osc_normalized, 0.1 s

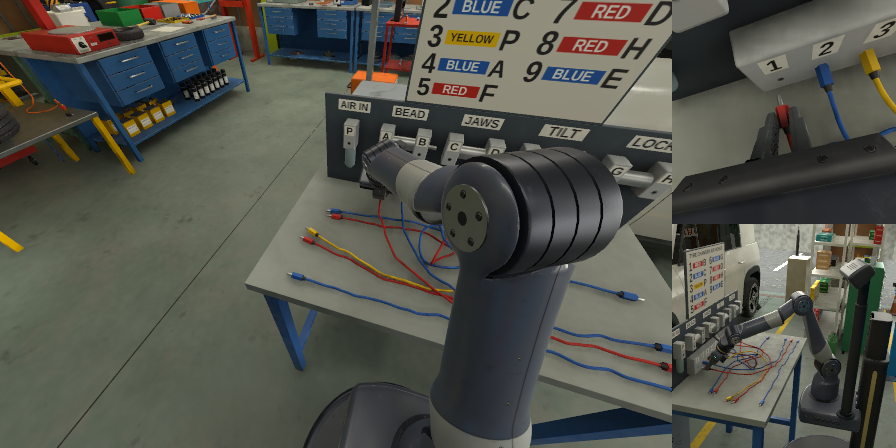R 609 217 60, 57 -1 -82, -1 -100 1, 16. Base. Camera 18 178 531, 66 20 -73, 29 -96 0

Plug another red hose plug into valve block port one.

[0.017, -0.003, -0.013, 0.000, 0.000, 0.000, 1.00, 0.000, 0.000, 0.000]
